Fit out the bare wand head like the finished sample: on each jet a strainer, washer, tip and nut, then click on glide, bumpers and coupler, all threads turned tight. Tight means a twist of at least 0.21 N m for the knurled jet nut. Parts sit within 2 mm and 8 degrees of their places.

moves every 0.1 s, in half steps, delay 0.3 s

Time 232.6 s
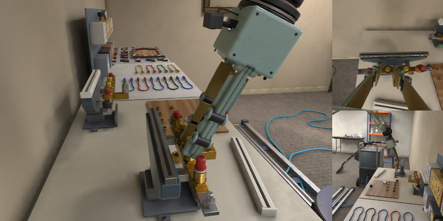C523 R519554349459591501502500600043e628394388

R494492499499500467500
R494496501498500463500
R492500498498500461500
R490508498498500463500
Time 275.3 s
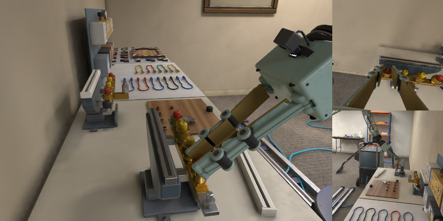C523 R522554333426567489485500599030e634396376

hold
hold
R502498500
R510488502498500498500
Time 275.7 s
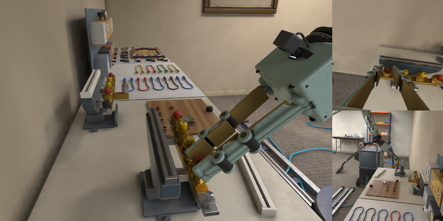C523 R522554332427567489485500599044e634396376

R516476501495498493500
R512476501489496483500
R502490500485494474500
R496496499486492470500
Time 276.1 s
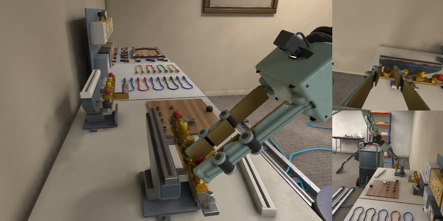C523 R522554333427567488485501599043e635395376

R496496501488492473500
R496498499488492471500
R496500499490492469500
R495494497493492466500
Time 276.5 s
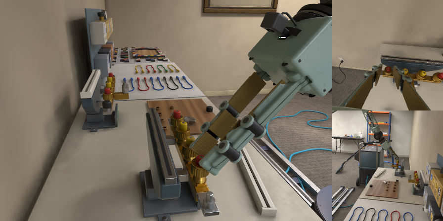C523 R524550333438576481483511598043e634389384

R493492492496492464500
R495496497501494466500
R496500499503494470500
R497500497508494475500
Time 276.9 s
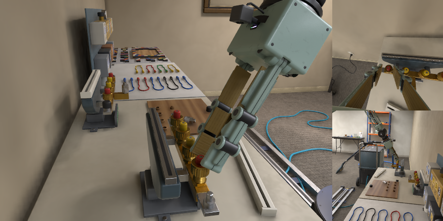C523 R524550333455585473481521596043e630389391

R496500499509494475500
R496500499513496478500
R493500503517498479500
R496500501520498482500
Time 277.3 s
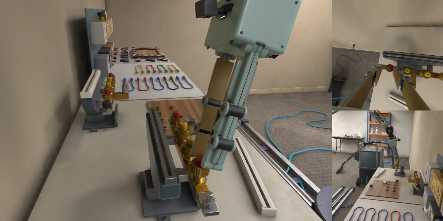C523 R523549332476594474482522596043e625395393

R494502499522500482500
R492506498524502485500
R490512498523502489500
R492522498515502495500
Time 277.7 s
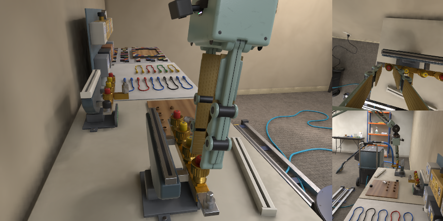C523 R522549332492599485483513598043e620405390

R496526499
R498520502
R498514500
hold
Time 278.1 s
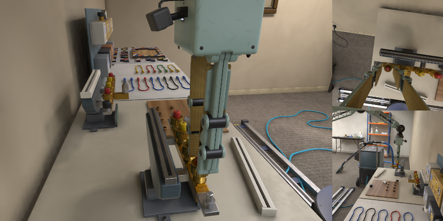C523 R520551332501600499485501599043e616419383

hold
hold
R500500500500500500479
hold
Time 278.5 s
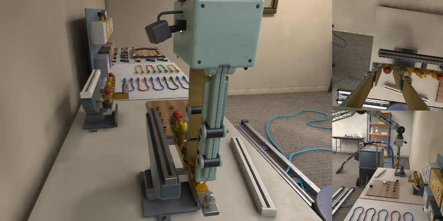C523 R520554332500600500485500599043e615421382

hold
hold
hold
hold
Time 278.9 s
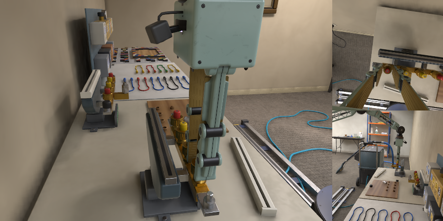C523 R520554332500600500485500599032e615421382

R500500500500506500500
R500500500500534500500
R500500500500564500500
R500500500500580500500
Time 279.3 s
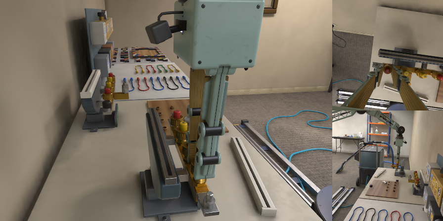C523 R520554332500600500485500599030e615421382

R500500500500584500500
R500500500500584500500
R500500500500584500500
R500500500500582500500
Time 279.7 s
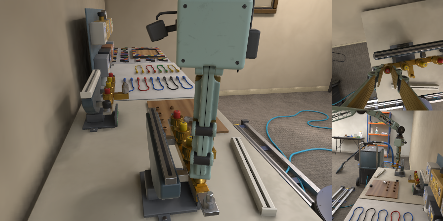C523 R520554332500600500524500597030e615421382

R500500500500584500500
R500500500500584500500
R500500500500584500500
R500500500500582500500
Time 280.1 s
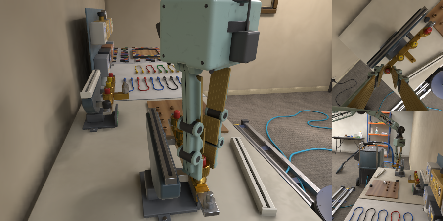C523 R520554332500600500575500566030e615421382

R500500500500582500500
R500500500500584500500
R500500500500584500500
R500500500500584500500
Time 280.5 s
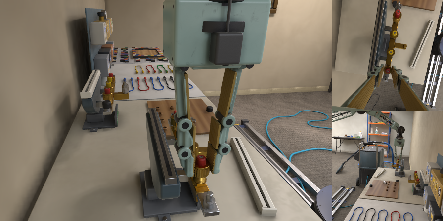C523 R520554332500600500599500511030e615421382

R500500500500578500500
R500500500500568500500
R500500500500550500500
R500500500500526500500
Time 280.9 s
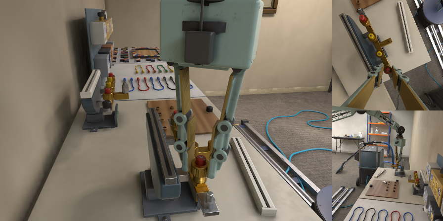C523 R520554332500600500588500452030e615421382

hold
hold
R500500500500498500510
R500500500500500500509
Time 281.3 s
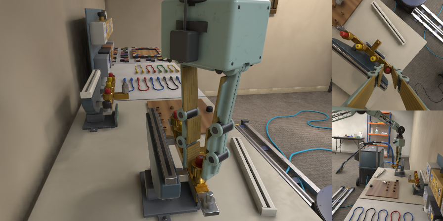C523 R520554332500600500564500424030e615421382

R500500500500500500500
hold
R500500500500496500500
R500500500500470500500
R500500500500438500500
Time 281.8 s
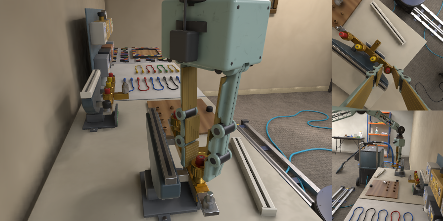C523 R520554332500600500564500423039e615421382

R500500500500418500500
R500500500500416500500
R500500500500416500500
R500500500500416500500
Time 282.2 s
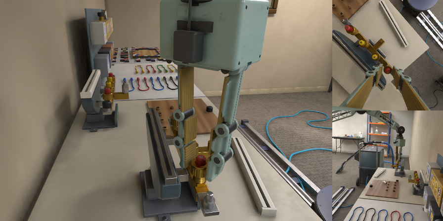C523 R520554332500600500579500439039e615421382

R500500500500416500500
R500500500500418500500
R500500500500418500500
R500500500500416500500
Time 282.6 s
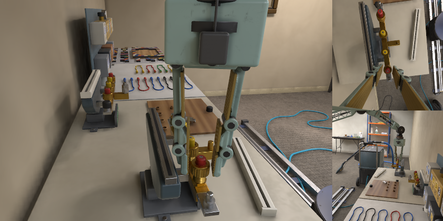C523 R520554332500600500600500496039e615421382

R500500500500416500500
R500500500500418500500
R500500500500418500500
R500500500500416500500
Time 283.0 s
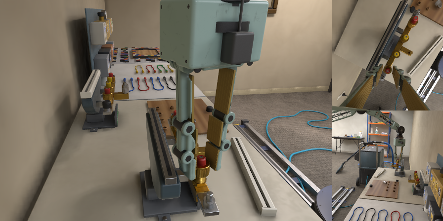C523 R520554332500600500584500554039e615421382

R500500500500416500500
R500500500500416500500
R500500500500416500500
R500502500500418500500
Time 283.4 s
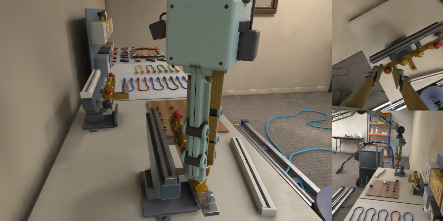C523 R520554332500600500538500593039e615421382

R500502500500418500500
R500500500500416500500
R500498500500416500500
R500500500500418500500
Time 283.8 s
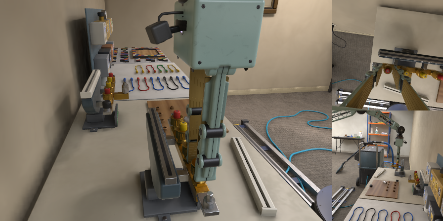C523 R520554332500600500478500598039e615421382

R500500500500418500500
R500500500500416500500
R500500500500416500500
R500500500500416500500
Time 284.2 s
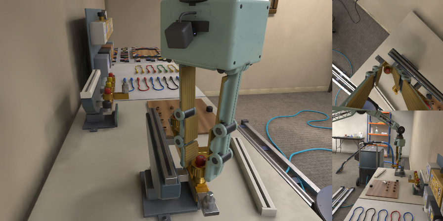C523 R520554332500600500426500568039e615421382

R500500500500418500500
R502500500500416500500
R500500500500416500500
R500500500500416500500
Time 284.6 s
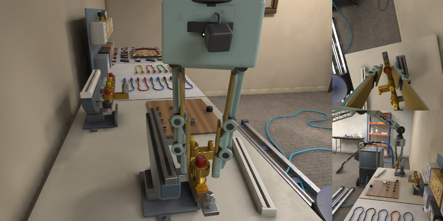C523 R520554332500600500401501513039e615421382

R500500500500418500500
R500500500500418500500
R500500500500416500500
R500500500498416500500
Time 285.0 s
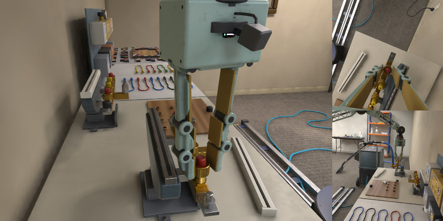C523 R520554332501600500411501454039e615421382

R500500500498416500500
R500500500500418500500
R500500500500424502500
R500500500500432502500
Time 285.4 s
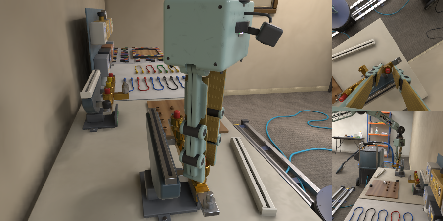C523 R520554332501600500454500411039e615421382

R500500502500452500500
hold
R500502500500496500500
hold
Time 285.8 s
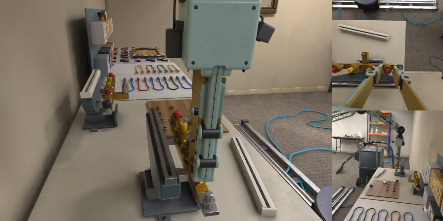C523 R520554332500600500508500400039e615421382

hold
R500500500500500500483
hold
hold
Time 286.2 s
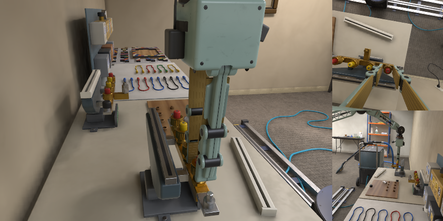C523 R520554332500600500518500402039e615421382

hold
hold
hold
R500500500500500500491
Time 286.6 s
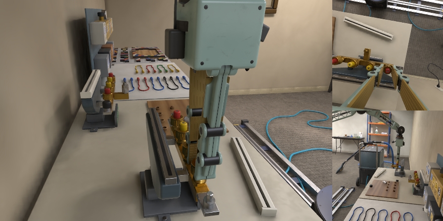C523 R520554332500600500518500402031e615421382

hold
R500500500500518500500
R500500500500552500500
R500500500500576500500
R500500500500584500500
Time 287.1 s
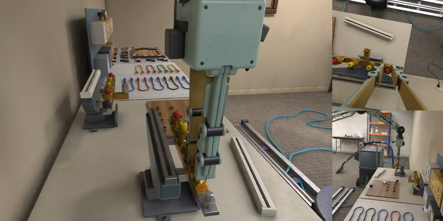C523 R520554332500600500518500402030e615421382

R500500500500582500500
R500500500500582500500
R500500500500584500500
R500500500500584500500
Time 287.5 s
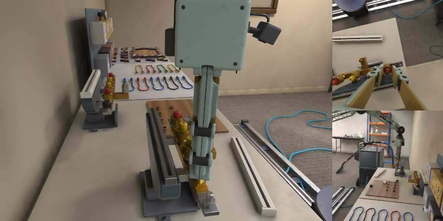C523 R520554332500600500471500404030e615421382

R500500500500584500500
R500500500500582500500
R500500502500582500500
R500500502500584500500
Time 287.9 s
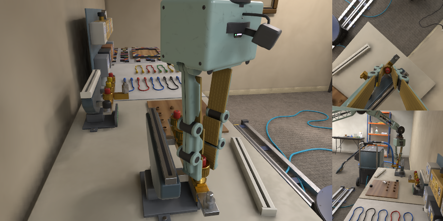C523 R520554332500600500422500438030e615421382

R500500502500584500500
R502500500500584500500
R502500500500584500500
R502500500500584500500
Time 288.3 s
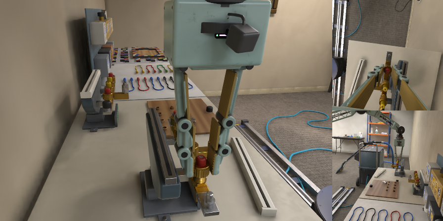C523 R520554332500600500400500493030e615421382

R502500502500584500500
R502500502500584500500
R502500502500582500500
R502500500500582498500
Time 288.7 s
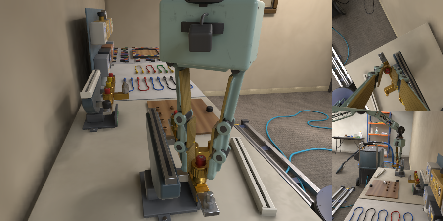C523 R520554332500600500415500552030e615421382

R502500500500584498500
R502500500500584500500
R502500500500584500500
R502500500500584500500
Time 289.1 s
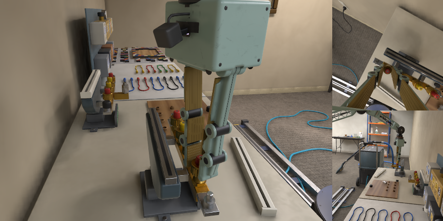C523 R520554332500600500459500591030e615421382

R502500500500584498500
R502500500500584500500
R502500500500582500500
R502500500500582500500
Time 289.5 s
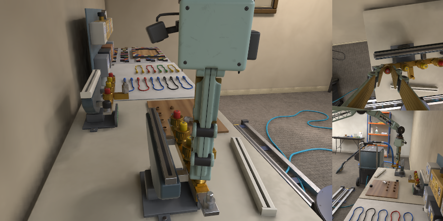C523 R520554332500600500520500598030e615421382

R502500500498584498500
R502500500498584500500
R500500500500584500500
R500500500500584500500
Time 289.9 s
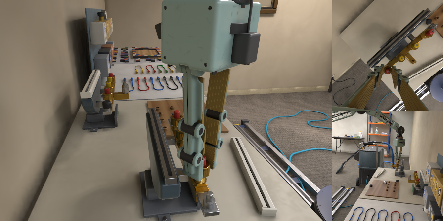C523 R520554332500600500572500569030e615421382

R500500500500582500500
R500500500500582500500
R500500500500584500500
R500500500500584500500
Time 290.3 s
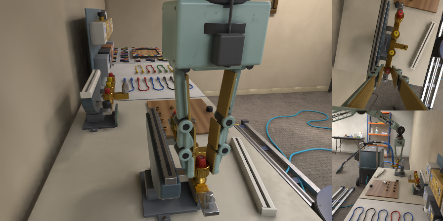C523 R520554332500600500599500515030e615421382

R500500500500580500500
R500500500500572500500
R500500500500558500500
R500500500500532500500
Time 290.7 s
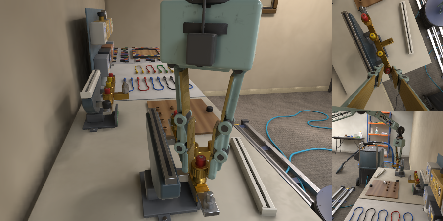C523 R520555332500600500590500456030e615421382

hold
hold
R500500500500500500510
R500500500500500500509
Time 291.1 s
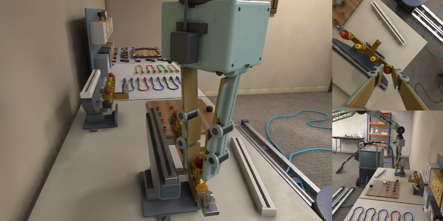C523 R520555332500600500565500424030e615421382

hold
hold
hold
R500500500500478500500
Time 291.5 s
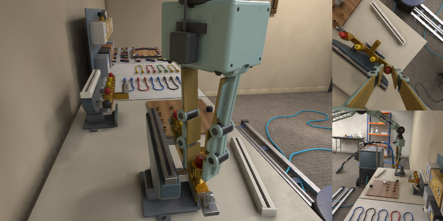C523 R520555332500600500564500423035e615421382

R500500500500446500500
R500500500500424500500
R500500500500416500500
R500500500500416500500
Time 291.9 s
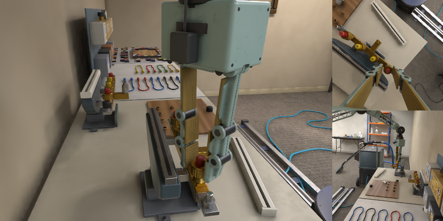C523 R520555332500600500568500427039e615421382

R500500500500416500500
R500500500500416500500
R500500500500416500500
R500500500500418500500
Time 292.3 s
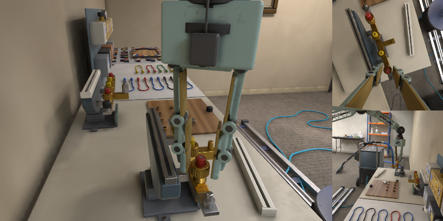C523 R520555332500600500597500476039e615421382

R500500500500418500500
R500500500500416500500
R500500500500416500500
R500500500500418500500
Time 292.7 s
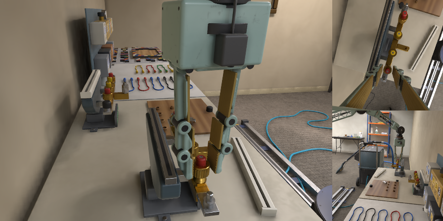C523 R520555332500600500593500536039e615421382

R500500500500418500500
R500500500500416500500
R500500500500416500500
R500500500500418500500
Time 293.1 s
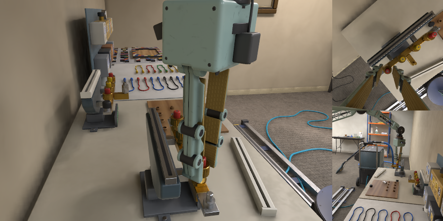C523 R520555332500600500556500583039e615421382

R500500500500418500500
R500500500500416500500
R500500500500416500500
R500500500500416500500
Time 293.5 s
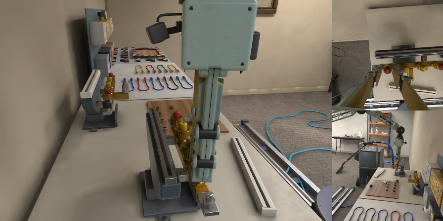C523 R520555332500600500498500600039e615421382

R500500500500416500500
R500500500500416500500
R500500500500418500500
R500500500500418500500
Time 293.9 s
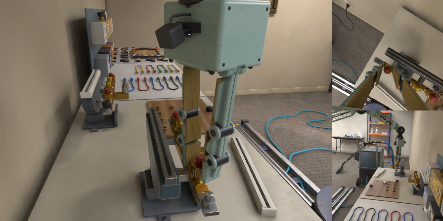C523 R520554332500600500441500581039e615421383

R500500500500418500500
R500500500500416500500
R500500500500416500500
R500500500500416502500
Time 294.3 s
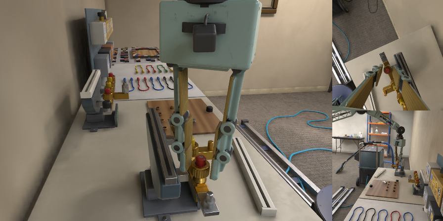C523 R520554332500600500405501532039e615421382

R500500500500418502500
R500500500500418500500
R500500500500416500500
R500502500500416500500
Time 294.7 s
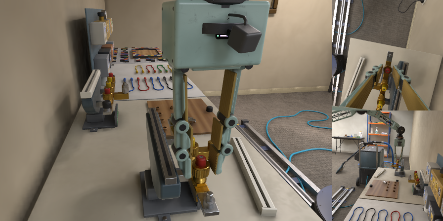C523 R520555332500600500404500472039e615421382

R500498500500418500500
R500500500500418500500
R500500500500416500500
R500500500500420500500
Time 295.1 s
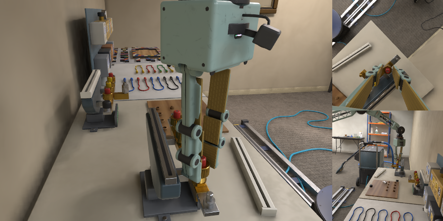C523 R520554332500600500437500422039e615421382

R500502500500430500500
R500500500500446500500
R500498500500470500500
hold
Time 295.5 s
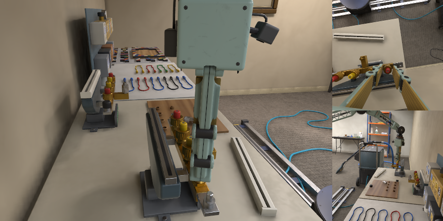C523 R520554332500600500492500400039e615421382

hold
hold
R500500500500502500483
hold
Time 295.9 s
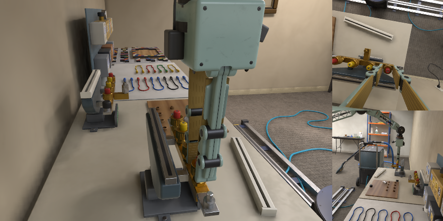C523 R520555332500600500518500402039e615421382

hold
hold
hold
hold
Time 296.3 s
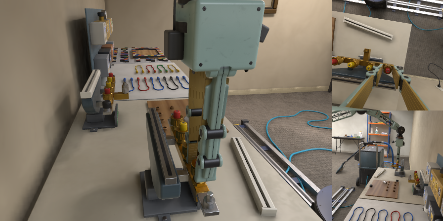C523 R520555332500600500517500401033e615421382

R500500500500510500500
R500500500500540500500
R500500500500568500500
R500500500500582500500
